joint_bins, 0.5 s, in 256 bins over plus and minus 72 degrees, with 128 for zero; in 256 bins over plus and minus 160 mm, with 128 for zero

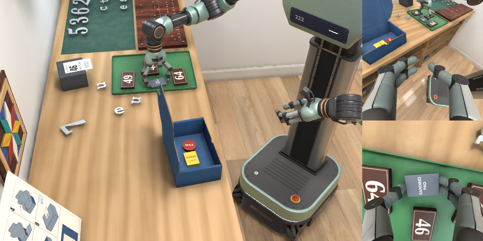R joints 9 47 85 53 -92 23, 464 -491 842, 6 11 -99, 89 -45 1, 67, tips 0 -43 145, 12 40 147, -12 42 146. L joints 13 13 116 74 -105 43, 435 93 1018, 0 -82 -57, -99 -8 11, 22, tips 0 20 145, 12 -19 147, -12 -19 146. Torso joints 728. Base. Camera 1411 553 1957, -52 -50 -69, -69 72 0

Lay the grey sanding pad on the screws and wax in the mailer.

130 138 138 139 120 136 103 128 129 128 128 125 128 128 126 128 128 128 128 128 128 128 44 128 128 128 128 128 128 128 128 128 128 128 128 128
